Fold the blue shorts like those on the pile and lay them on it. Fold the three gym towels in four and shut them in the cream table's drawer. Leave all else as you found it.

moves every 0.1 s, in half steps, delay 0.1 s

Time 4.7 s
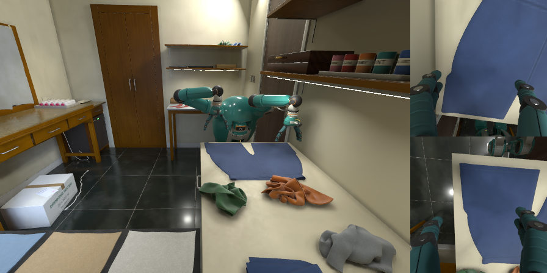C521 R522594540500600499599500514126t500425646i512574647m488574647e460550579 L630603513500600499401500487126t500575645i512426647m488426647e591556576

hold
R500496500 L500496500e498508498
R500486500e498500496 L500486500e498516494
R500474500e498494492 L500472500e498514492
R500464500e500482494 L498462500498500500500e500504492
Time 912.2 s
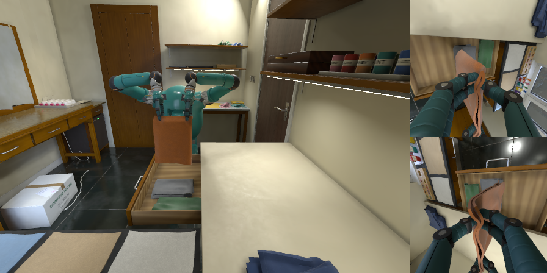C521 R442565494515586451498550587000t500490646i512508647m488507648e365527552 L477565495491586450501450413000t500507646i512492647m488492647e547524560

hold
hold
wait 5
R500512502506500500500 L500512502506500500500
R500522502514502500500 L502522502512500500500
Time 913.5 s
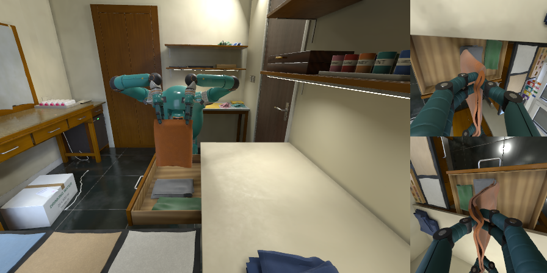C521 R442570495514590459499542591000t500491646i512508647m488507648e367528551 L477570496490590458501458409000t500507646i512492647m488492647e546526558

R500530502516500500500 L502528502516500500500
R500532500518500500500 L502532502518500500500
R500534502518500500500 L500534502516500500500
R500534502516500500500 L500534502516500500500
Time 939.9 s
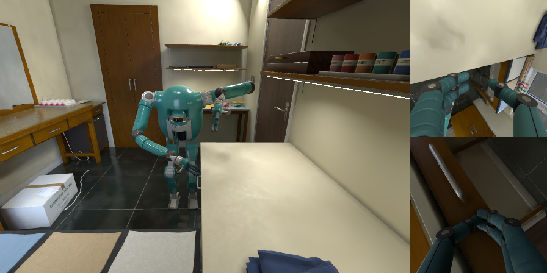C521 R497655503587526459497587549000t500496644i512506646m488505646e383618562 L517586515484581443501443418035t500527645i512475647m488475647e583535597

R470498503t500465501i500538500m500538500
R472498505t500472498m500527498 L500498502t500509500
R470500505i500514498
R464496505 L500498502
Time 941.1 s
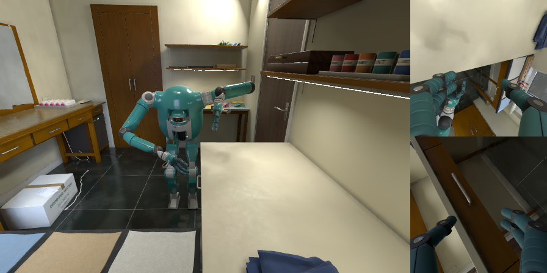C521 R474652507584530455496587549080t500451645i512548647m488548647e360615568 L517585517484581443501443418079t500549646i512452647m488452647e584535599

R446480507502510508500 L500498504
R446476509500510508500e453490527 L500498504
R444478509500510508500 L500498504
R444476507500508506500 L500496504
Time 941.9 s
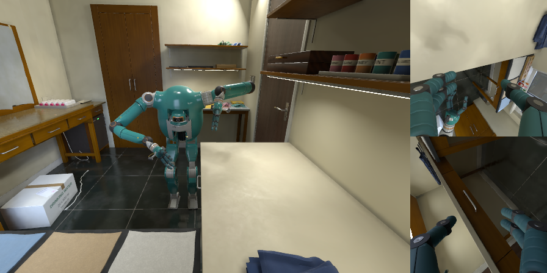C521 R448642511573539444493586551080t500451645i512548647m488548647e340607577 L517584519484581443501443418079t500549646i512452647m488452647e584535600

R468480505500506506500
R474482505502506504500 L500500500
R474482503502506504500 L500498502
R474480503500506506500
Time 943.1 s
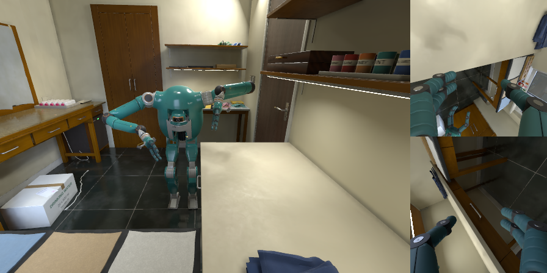C521 R429631513560547436491584553080t500451645i512548647m488548647e327593584 L517583519484581443501443418079t500549646i512452647m488452647e584535600

hold
hold
hold
hold
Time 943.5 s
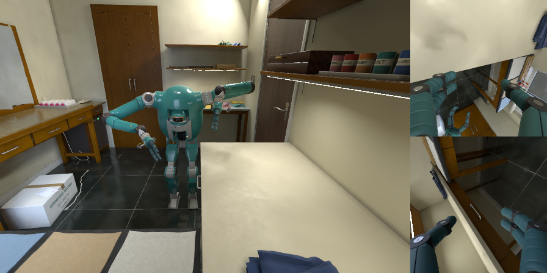C521 R429631513560547435491584553080t500451645i512548647m488548647e327593584 L517583520484581443501443418079t500549646i512452647m488452647e584535600

hold
hold
hold
hold
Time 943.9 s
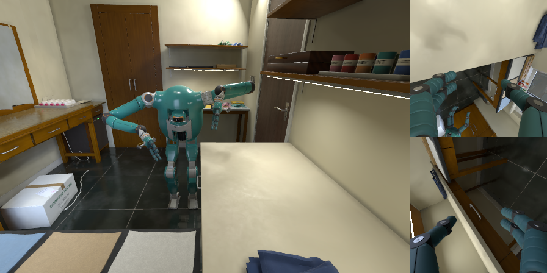C521 R429631513560547435491584553080t500451645i512548647m488548647e327593584 L517583519484581443501443418079t500549646i512452647m488452647e584535600

hold
hold
hold
hold
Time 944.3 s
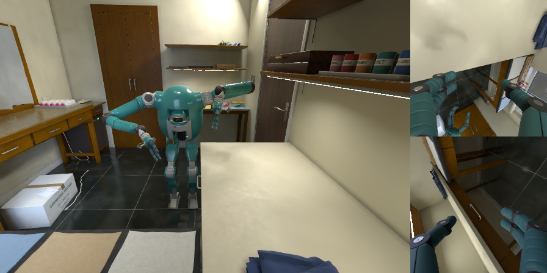C521 R429631513560547435491584553080t500451645i512548647m488548647e327593584 L517583519484581443501443418079t500549646i512452647m488452647e584535600

done
